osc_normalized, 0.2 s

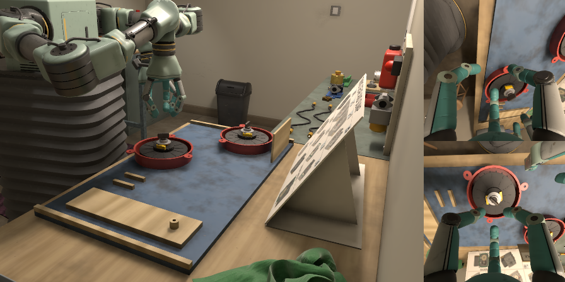R 457 -195 156, 0 0 -100, 72 69 0, 37, tips 0 -27 147, 23 13 147, -23 13 147. L 395 -67 107, 20 -14 -97, 89 43 12, 56, tips 0 36 147, 31 -18 147, -31 -18 146. Base. Camera 767 -1119 452, -18 91 -37, 98 20 3

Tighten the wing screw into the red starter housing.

done
